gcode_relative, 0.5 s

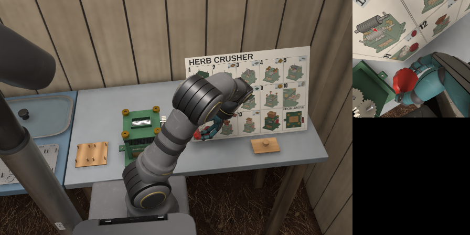R 330 -152 90, -7 91 -41, 4 -41 -91, 49, tips 12 9 105, 19 69 105, 3 72 105. Base. Camera -373 -85 956, 66 0 -75, -6 -100 -5

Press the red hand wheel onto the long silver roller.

G91 G1 X2.6 Y28.9 Z5.1 A12.9 B0.5 C-1.5 S34.2
